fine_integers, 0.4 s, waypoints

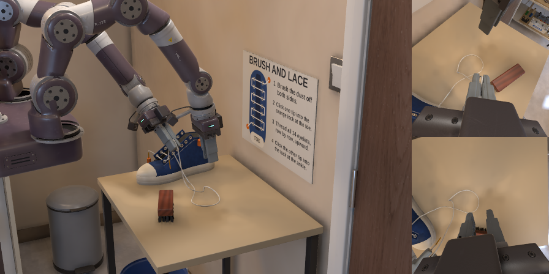R 462 -271 163, 16 -2 -99, -18 -98 -1, 24. L 419 -136 160, 23 -67 -71, -95 -32 -1, 6. Base. Camera -353 -1557 782, 50 80 -35, 85 -53 -1
46198,-27057,16331,31110,-2840,2471,2400,41876,-13609,15964,20727,-14898,8659,584,0,0,0

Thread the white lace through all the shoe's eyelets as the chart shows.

44326,-24910,16084,33321,3053,878,2400,41853,-13608,15975,20725,-14897,8659,700,12,18,1
